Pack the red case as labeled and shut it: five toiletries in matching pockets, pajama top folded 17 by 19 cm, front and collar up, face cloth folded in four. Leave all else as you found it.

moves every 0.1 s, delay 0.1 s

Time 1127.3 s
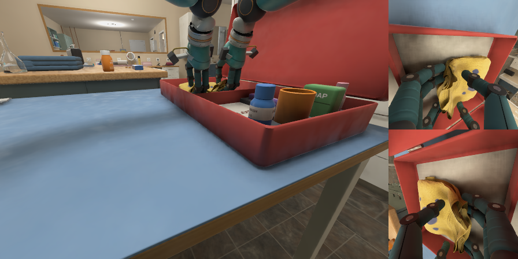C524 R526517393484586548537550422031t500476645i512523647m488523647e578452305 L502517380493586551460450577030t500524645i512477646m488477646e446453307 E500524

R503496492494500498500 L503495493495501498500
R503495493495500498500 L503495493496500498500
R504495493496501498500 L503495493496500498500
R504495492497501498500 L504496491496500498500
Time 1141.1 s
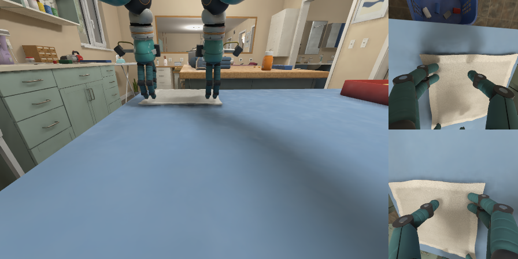C524 R514519383500597526501526403054t500464645i512535647m488535647e557453307 L466519382500597526499474597055t500537645i512465646m488465646e424457306 E500524

hold
hold
R499500500 L500501500
R499502500 L500502500
R500505500 L500505500
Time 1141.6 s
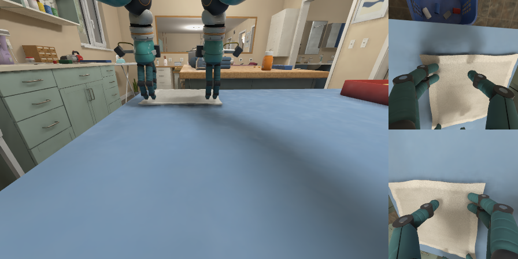C524 R514520383500597526501526403054t500464645i512535647m488535647e557454308 L466520382500597526499474597055t500537645i512465646m488465646e424457306 E500524

R500507500 L500507500
R500508500 L501508500
R500508500 L501508500501500500500
R500506500 L500506500
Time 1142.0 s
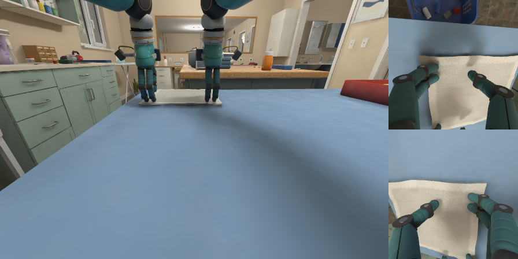C524 R514523383500597526501526403054t500464645i512535647m488535647e557455308 L467523382500597526499474597055t500537645i512465646m488465646e424459306 E500524

R500504500501500500500 L500504499
Ri500501500m500501500 L500504500
Lm500498501
Rm500502500 Li500498501
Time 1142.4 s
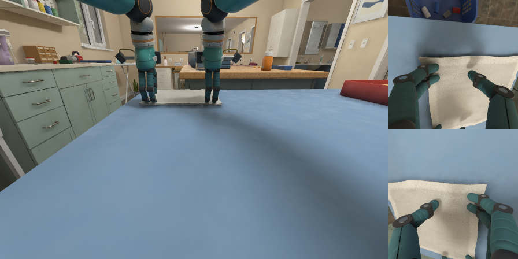C524 R514523383499596526501526404053t500464645i512534646m488534646e557455308 L467523382500596526499474596053t500537645i512466646m488466646e424459306 E500524

Lm500497501
Ri500502500
R500503499i500503501m500503501 L500504499i500497501m500496501
R500503496 L500504496
R500503492 L500503492
R501503488m500504501 L499503487i500496501m500495501
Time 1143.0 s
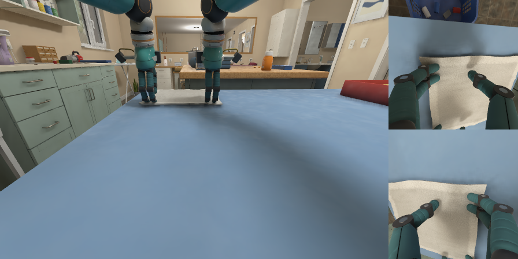C524 R514523382499596526501526404053t500464645i512534646m488534646e559454308 L467523381500596526499474596053t500537645i512467646m488467646e422459306 E500524

R501503482i500504501m500505501 L499503482i500495501
R501504478 L500504478m500494501
R501503476i500505501 L500504477
R501503476499500500500m500506501 L500503476i500495500m500494501
